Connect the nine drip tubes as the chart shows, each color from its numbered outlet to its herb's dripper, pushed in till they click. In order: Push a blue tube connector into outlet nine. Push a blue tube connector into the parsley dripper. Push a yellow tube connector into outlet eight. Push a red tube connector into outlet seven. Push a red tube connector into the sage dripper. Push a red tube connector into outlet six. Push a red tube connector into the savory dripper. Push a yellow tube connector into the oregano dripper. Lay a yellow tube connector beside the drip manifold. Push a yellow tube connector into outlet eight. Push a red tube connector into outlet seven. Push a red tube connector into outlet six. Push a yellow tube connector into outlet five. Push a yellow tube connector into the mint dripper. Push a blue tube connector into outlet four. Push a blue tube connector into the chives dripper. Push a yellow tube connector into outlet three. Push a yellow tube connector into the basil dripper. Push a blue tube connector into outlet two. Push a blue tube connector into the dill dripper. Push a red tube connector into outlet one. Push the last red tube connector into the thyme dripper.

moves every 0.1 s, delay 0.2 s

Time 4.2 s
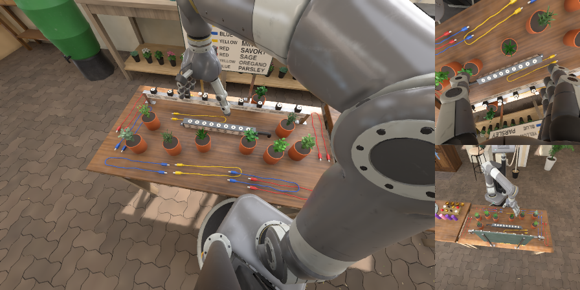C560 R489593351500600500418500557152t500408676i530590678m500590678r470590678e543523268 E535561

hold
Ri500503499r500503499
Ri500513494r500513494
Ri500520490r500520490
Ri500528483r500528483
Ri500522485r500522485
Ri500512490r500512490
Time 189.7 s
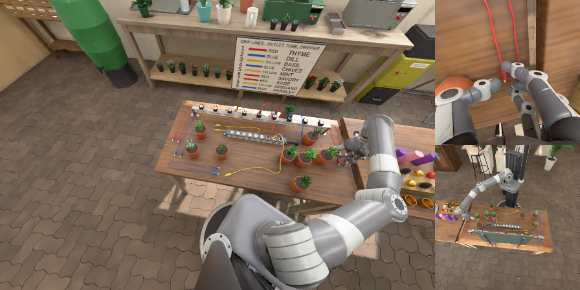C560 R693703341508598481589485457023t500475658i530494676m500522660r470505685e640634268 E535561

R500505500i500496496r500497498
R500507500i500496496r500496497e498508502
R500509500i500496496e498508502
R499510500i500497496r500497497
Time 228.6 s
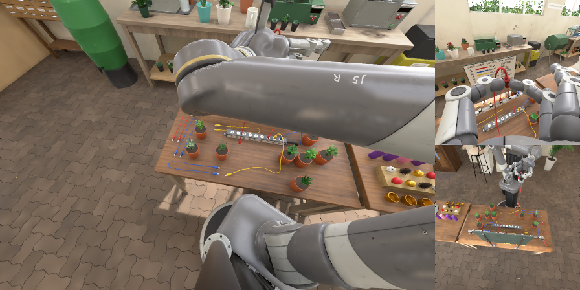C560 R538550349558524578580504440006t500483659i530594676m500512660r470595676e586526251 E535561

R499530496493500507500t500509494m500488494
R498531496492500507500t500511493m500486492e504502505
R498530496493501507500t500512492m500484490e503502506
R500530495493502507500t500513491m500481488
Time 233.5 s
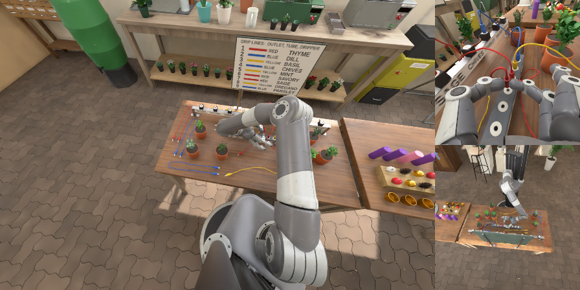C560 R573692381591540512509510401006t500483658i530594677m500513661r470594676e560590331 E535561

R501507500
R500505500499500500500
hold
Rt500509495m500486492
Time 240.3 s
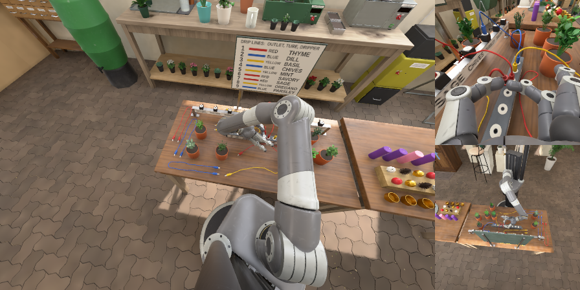C561 R574689382591540511509507401000t500485660i530600674m500503654r470608670e561589330 E535561

R497470511t500516489i500496502e499484494
R498482508t500517489i500497501m500483490
Rm500482490
R501500500
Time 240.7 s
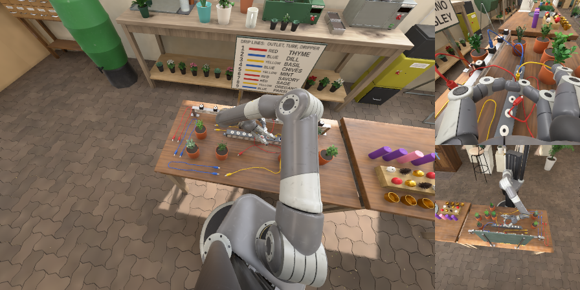C560 R573676385591540511509507401000t500486659i530596676m500504656r470604673e561580327 E535561

Rt500516489i500497501m500484491r500503498
R500500500t500512491i500492503m500489494r500499500
Rt500508494i500491503m500494498r500497502
Rt500504496i500491503m500500501r500497502
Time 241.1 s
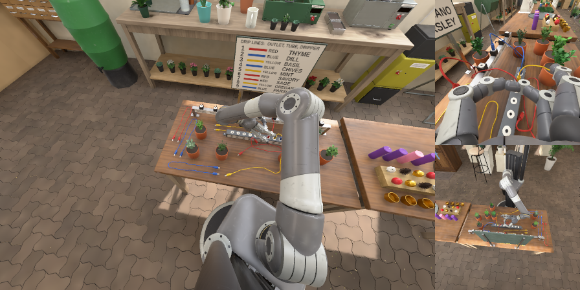C560 R573674386591540511509507401000t500486660i530594677m500504656r470603673e561580327 E535561

Rt500502497i500501500m500503502r500506496
Rt500502497i500512496m500503502r500511493
Rt500502497i500517493r500513491
Ri500516492r500507495
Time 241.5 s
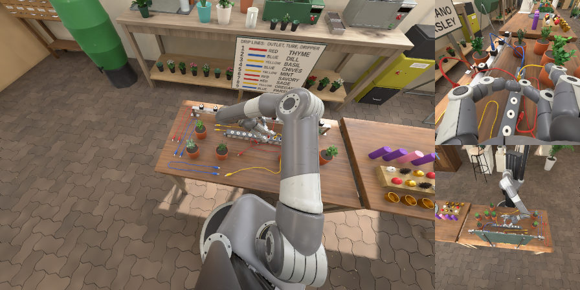C560 R573674386591540511509507401000t500486660i530585680m500505656r470599676e561580327 E535561

Ri500512493
R500500499500500501500t500501499i500508495r500501499
R498501497499499503500t500496500i500510494m500506502r500505496
R496503495498497506500t500490501i500513492m500513502r500512491
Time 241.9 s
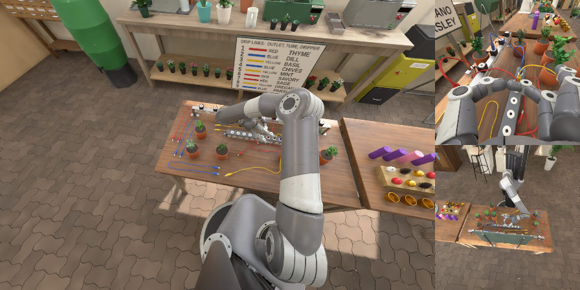C560 R573674386591540511509507401000t500486658i530604672m500507658r470610669e561580327 E535561

R493505492497496510500t500487501i500514490m500516502r500513490
R490507490496495514500t500490500i500511491r500510492
R488508488495494516500e534491488
R488508488495493517500t500498499m500502500r500503498e536495488
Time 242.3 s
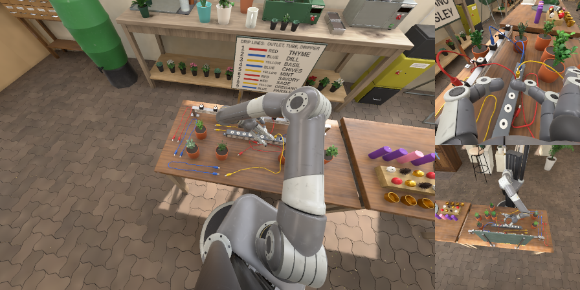C561 R571676384587548513512505401015t500479658i530619662m500518660r470619661e566577325 E535561

R489508488494494516500i500505496e535496487
R489508488494494516500m500499500e534499487
R488509488494494516500t500501501e534503487
R489509488493495516500
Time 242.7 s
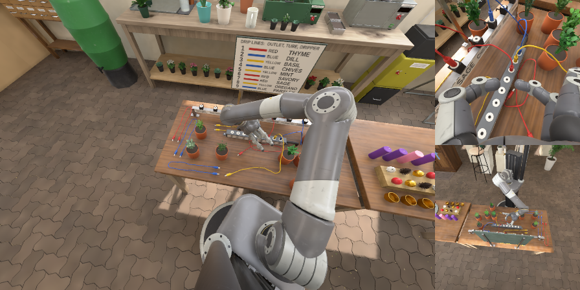C560 R565680379571568516520501402027t500474657i530621660m500524660r470625656e579575320 E535561

R489510488492495516500
R489510489492495516500t500501500
R489509489492495516500
R489509489492495516500e530519489
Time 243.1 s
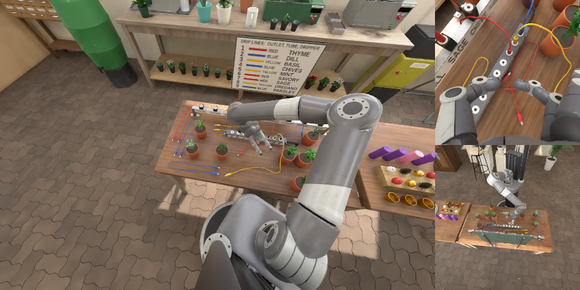C560 R559684374552584513529497404025t500475658i530625657m500523660r470625657e593576315 E535561

R489509489492495515500e529523490
R489510489491495515500
R488510489491496515500
R488510489491496515500
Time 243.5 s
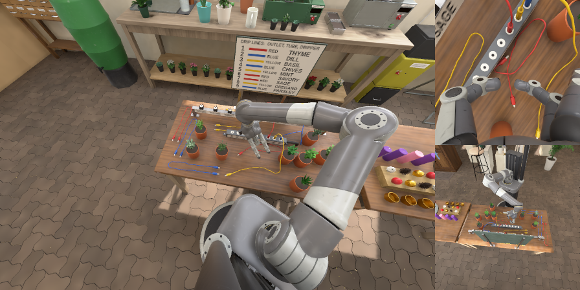C560 R553689368528596504539493408025t500475658i530625657m500523660r470625657e608586310 E535561

R489510489490496514500
R489510490490496514500e513527496
R489510490490497514500e511528497
R489510489489497513500e509529498
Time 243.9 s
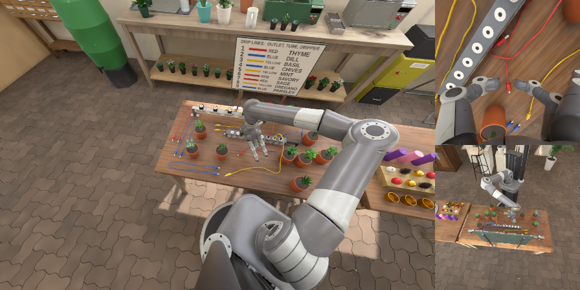C560 R548693364509599493546489412025t500475658i530625657m500523660r470625657e613593308 E535561

R489510489489496512500
R488511490490497512500
R490513492491498511500
R492513493492498509500
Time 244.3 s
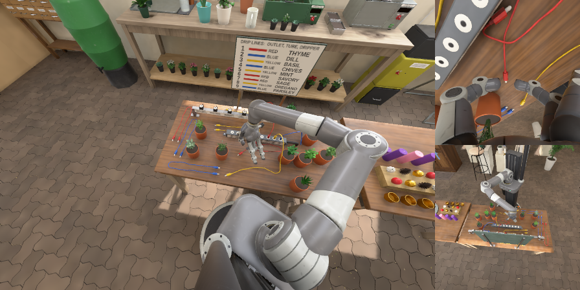C561 R542698358489596475554485417025t500475658i530625657m500523660r470625657e617608307 E535561

R495511495495499505500
R498508498497499502500
R499504499
hold
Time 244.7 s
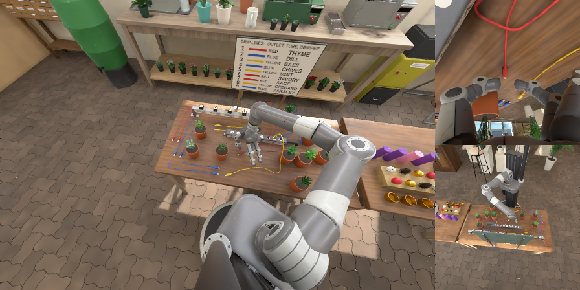C561 R539703355479592466557483420025t500475658i530625657m500523660r470625657e617614307 E535561

R500500500
hold
R500501500
R500505500
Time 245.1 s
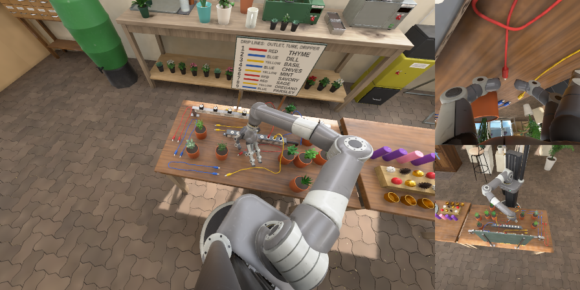C560 R539704355479591465558482420025t500475658i530625657m500523660r470625657e616615308 E535561

R501510500
R501514500e499513501
R500514500500499500500e500515499
R499510500e500509499
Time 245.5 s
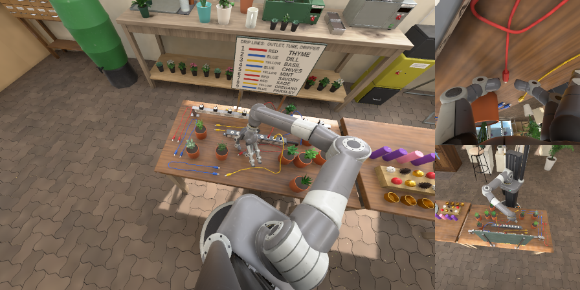C560 R539707355479591465558482420025t500475658i530625657m500523660r470625657e616617308 E535561

R500505501
hold
hold
R500500499
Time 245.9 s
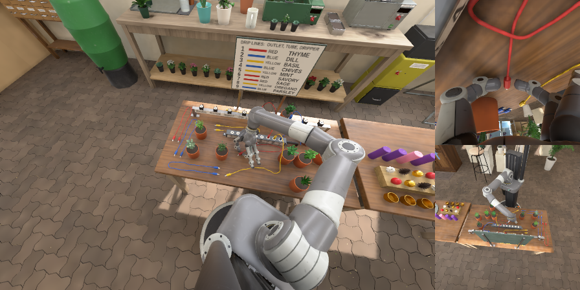C560 R539711355479591464559482421024t500475658i530625657m500523660r470625657e615621308 E535561

hold
Rt500504500m500495500
hold
Rt500504500m500495500
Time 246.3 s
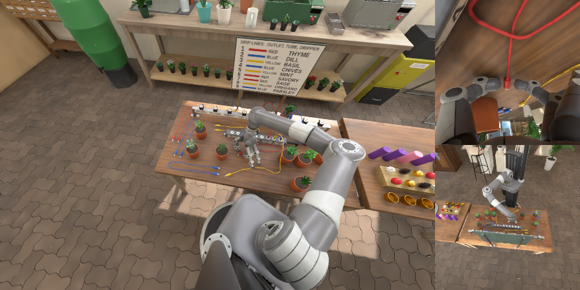C560 R539711355479591464559482421023t500476658i530625657m500522660r470625657e616621308 E535561

Rt500504500m500495500
Rm500495500
Rt500503500m500495500
Rt500504500m500495500
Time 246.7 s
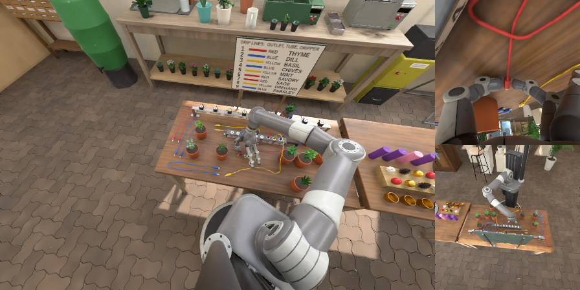C560 R539711355480591464559482421013t500480658i530625657m500517660r470625657e616621308 E535561

Rt500504500m500495500
Rt500501500m500499500
Rt500502498i500498502m500495497r500499501
R500499500i500497503r500497502
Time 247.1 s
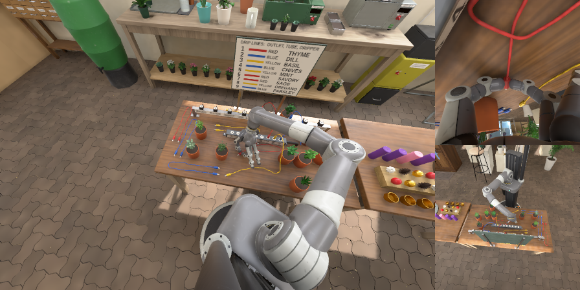C560 R539711355479591464559482421007t500483659i530625657m500513661r470625657e616621308 E535561

R500497500t500504498i500496503m500493497r500496503
R500493500501500500500t500504498i500497503m500493497r500496503
R500486500502500499500i500497502m500492496r500494505
R500479499503499496500t500505497i500494505m500491495r500494505
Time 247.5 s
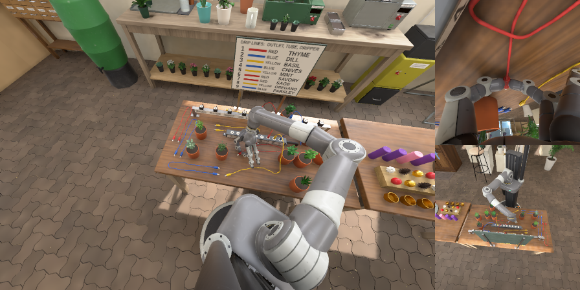C561 R539710355480591465559482421006t500482658i530621660m500512661r470621660e616620308 E535561

R500473498506498492500t500506497i500492506r500492506e499470500
R500471497509498490500i500492506m500490495r500492506e498465499
R501471496510497488500t500507496i500494504m500489494r500492505e496462499
R501471497511497487500i500495503m500488493r500494504e491460501
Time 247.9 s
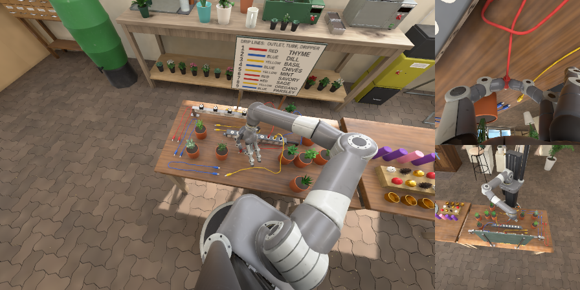C561 R539699355488595472558484421006t500482658i530615665m500512661r470614665e616610308 E535561

R500472497512497486500t500508496i500496503e487458501
R500472496512497486500i500496502m500487492r500498501e483458501
R500472496511497486500t500509495m500486492e482459500
R500473496511498486500i500499500e479459499
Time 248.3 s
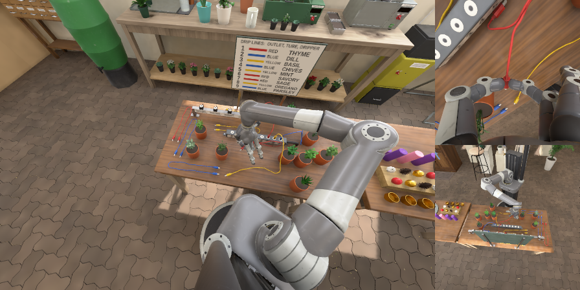C561 R540688354508599489559486420006t500483658i530609669m500512661r470607670e613593308 E535561

R500472496512498486500i500499500m500485491e477459498
R500471496512498486500t500510494m500484490e474460497
R500470496511498486500e471460495
R500469496511498486500t500511493i500499501m500483489r500499501e469460493
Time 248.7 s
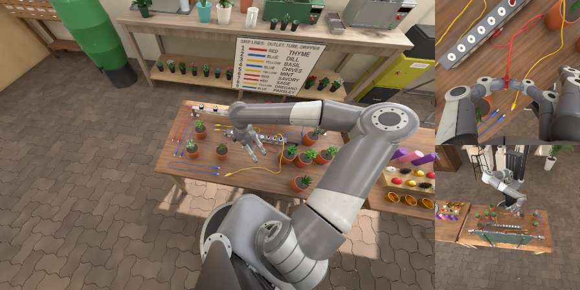C560 R540675352529595508559489420006t500483659i530606670m500512661r470606670e604575307 E535561

R499465496511498486500e467460490
R498463495512498486500t500512493i500498502m500481488r500497502e464461488
R498462495512498486500e463462485
R498462495511499486500t500513492i500497502m500480487r500497502e462465483
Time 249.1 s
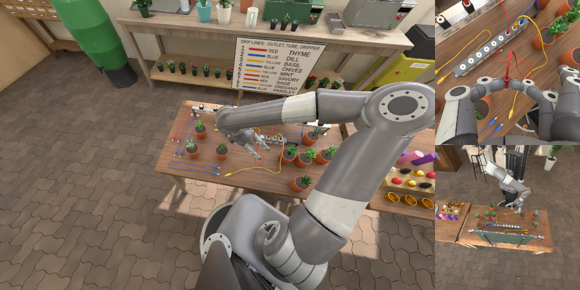C560 R541660351547585525559491420006t500483658i530605671m500512661r470606671e591558303 E535561

R498462495511499486500e462468482
R498462495512499486500t500514492i500497501m500479486r500497501e462471480
R498462494512499486500e463475479
R498462495512499485500t500515491i500497501m500477485r500498501e465479479
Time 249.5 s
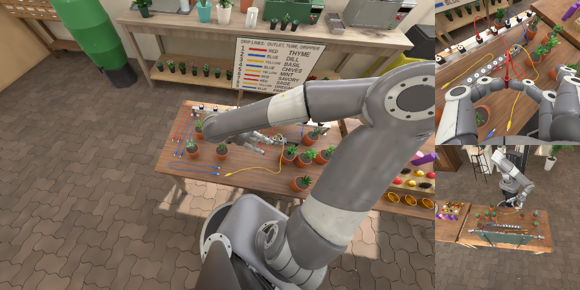C561 R540643349562567540560493420006t500483659i530602673m500512661r470603673e576542296 E535561

R498461495511499486500i500497501m500477484r500497501e467481479
R497460495510500488500e472483478
R495458495508500490500t500516490i500497502m500475483r500496502e479484474
R492455495505500493500e485484468
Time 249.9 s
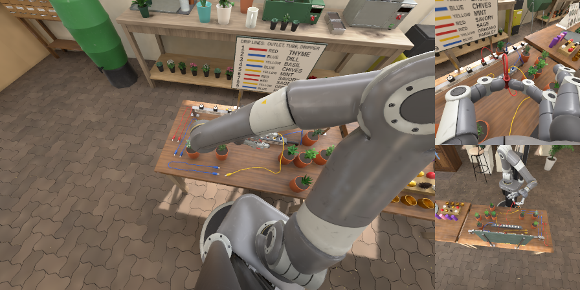C560 R539623347574543552560495420006t500483659i530598674m500512661r470598675e559530283 E535561

R490451495e491483463
R489449495501501499500i500498501r500498501e493484459
R488449495e491487458
R488451495e492490462
